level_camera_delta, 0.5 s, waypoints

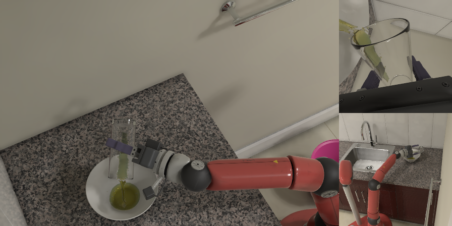R -178 1248 713, -90 4 43, -23 -90 -38, 62. Camera 1417, -3 84 54, 100 3 0

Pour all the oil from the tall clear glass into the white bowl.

R498486478532500498490
